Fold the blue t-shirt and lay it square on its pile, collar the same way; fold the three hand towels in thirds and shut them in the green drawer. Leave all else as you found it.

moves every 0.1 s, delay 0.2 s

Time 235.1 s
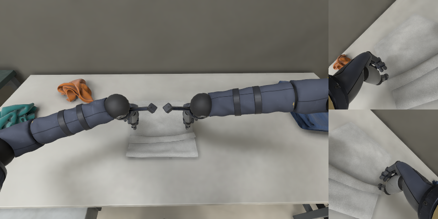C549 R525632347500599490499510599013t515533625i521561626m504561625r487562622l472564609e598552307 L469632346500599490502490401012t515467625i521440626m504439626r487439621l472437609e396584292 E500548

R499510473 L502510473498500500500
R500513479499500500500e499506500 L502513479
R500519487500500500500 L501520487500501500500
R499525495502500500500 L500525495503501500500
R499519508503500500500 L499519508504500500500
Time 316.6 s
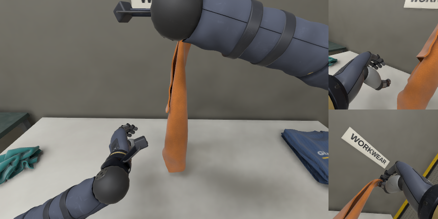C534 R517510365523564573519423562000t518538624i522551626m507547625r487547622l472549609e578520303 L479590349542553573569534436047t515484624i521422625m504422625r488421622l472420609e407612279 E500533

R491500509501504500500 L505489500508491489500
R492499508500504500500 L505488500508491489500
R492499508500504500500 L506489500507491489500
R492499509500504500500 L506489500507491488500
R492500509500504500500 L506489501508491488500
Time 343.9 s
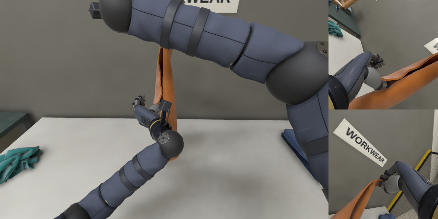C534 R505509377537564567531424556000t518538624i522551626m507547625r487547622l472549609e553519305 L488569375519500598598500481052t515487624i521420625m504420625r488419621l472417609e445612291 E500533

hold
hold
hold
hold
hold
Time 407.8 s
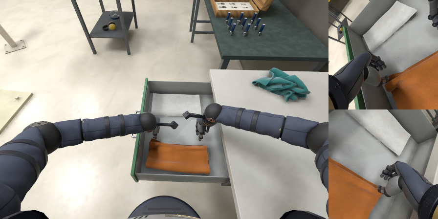C554 R545672338498591459504541591027t515526625i521567625m504568625r487568622l473570610e605587291 L490672340499598480491480402025t515473624i521433626m504432626r487433621l472431609e416596297 E500554

R500488503 L500488502502500500500
R500487503501500500500 L500488502
R500487503502500500500 L499487502501500500500
R500487502 L499486502501500500500e497492505
R500486502501500500500 L500486502502500500500
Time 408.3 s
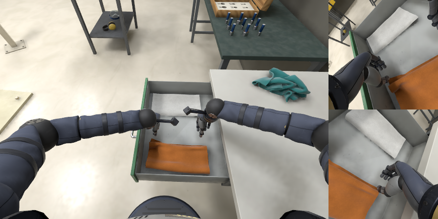C554 R545666339498592461504539592027t515526625i521567625m504568625r487568622l473570610e607585291 L490666341499598483491483402025t515474624i521433626m504432626r487432621l472431609e415594297 E500554

R500485501501500500500 L501486501
R500485501501500500500 L501486500501500500500
R500488500501500500500 L500488500
R500492500 L499491500501500500500
R500496500
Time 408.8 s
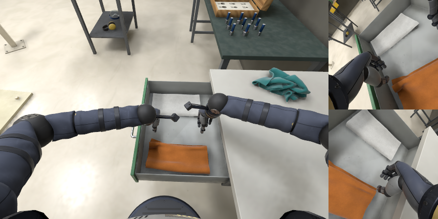C554 R545658340498593464504536593027t515526625i521567625m504568625r487568622l473570610e609582291 L490658342499599485491485401026t515474624i521433626m504432626r487432621l472431609e413591299 E500554

L500499500
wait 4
R499500500
hold
hold
hold
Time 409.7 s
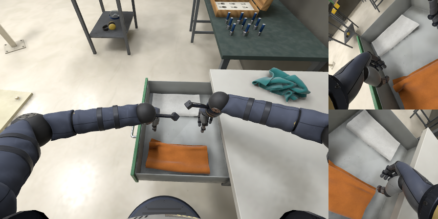C554 R544656340498593464504536593027t515526625i521567625m504568625r487568622l473570610e610581291 L490656342499599486491486401026t515474624i521433626m504432626r487432621l472431609e412590299 E500554

R499500493503500500500 L500500493501500500500
R499501484505499500500e509499492 L499501486503500500500
R500503476507498499500e512500488 L498503479505500500500
R500505473509498500500e512504484 L499505475506501499500
R499508473510498500500e511507482 L498508474506501499500
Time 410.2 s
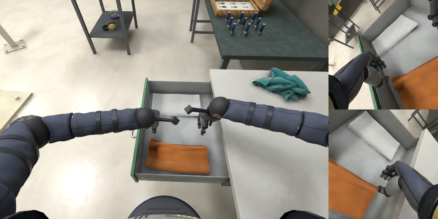C554 R544657336499595469503531595027t515526625i521567625m504568625r487568622l473570610e611581289 L490657338499599489491489401026t515474624i521433626m504432626r487432621l472431609e411591298 E500554

R499509475510498500500e509508482 L498509475507501500500
R499510477510498500500e507509483 L499511477507501500500
R499511479510498500500e506510484 L499512478506500499500
R500514480510499500500e504512484 L499514478504500499500
R499516481510499500500 L499516479503500500500
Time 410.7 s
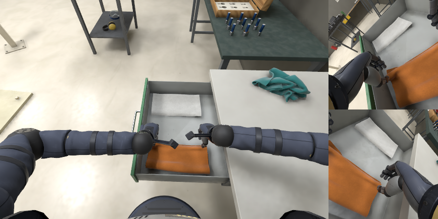C554 R544662323500599487499513599027t515526625i521567625m504567625r487568622l473570610e617585280 L489662325500600502489502401026t515474624i521433626m504432626r487432621l472431609e407597291 E500554

R499519483511499499500 L500519482503500500500
R500522486511499499500 L500521485503500500500e503510491
R500523491507499500500 L500523490e504508493
R499523495504499500500 L500523495501500500500e504508494
R499519499 L499519498
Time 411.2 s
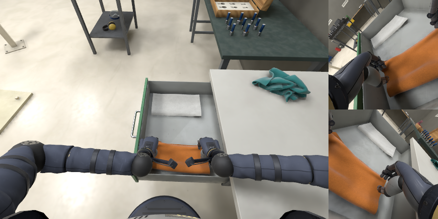C554 R544672315501600507497493600027t515526625i521567625m504567625r487568622l473570610e617592272 L489671316501600508490508401026t515474624i521433626m504432626r487432621l472431609e407603285 E500554

R500514500 L500513500
R500507500 L500507500
hold
hold
hold
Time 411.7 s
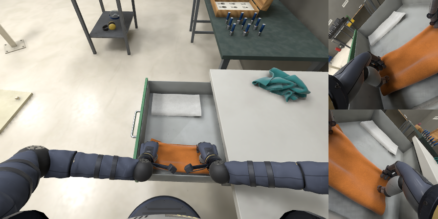C554 R544679314501600509497491600027t515526625i521567625m504567625r487568622l473570610e615597270 L489679315501600508490508401026t515474624i521433626m504432626r487432621l472431609e409606283 E500554

L500500500
R500501500 L500501500
R500502500
R500502500 L500501500
R501502500
R500503500 L500501500
R500503501
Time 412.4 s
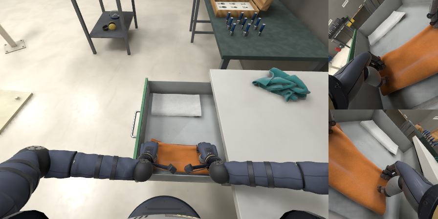C554 R544680314501600509496491600027t515526625i521567625m504567625r487568622l473570610e615597270 L489680315501600508490508401026t515474624i521433626m504432626r487432621l472431609e409607282 E500554

R500503501 L500501500
R500503500
L500501500
R500502500
hold
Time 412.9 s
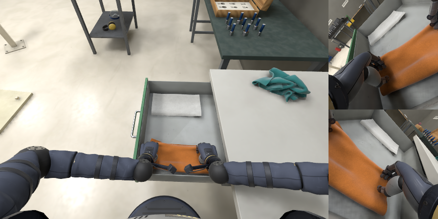C554 R544682315501600509497491600026t515526625i521567625m504567625r487568622l473570610e614598270 L489680315501600508490508401026t515474624i521433626m504432626r487432621l472431609e410607282 E500554

hold
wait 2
R500502500 L500501500
R500503500t501500500i500500501
R500503500 L500501500
R500503501 L500501501
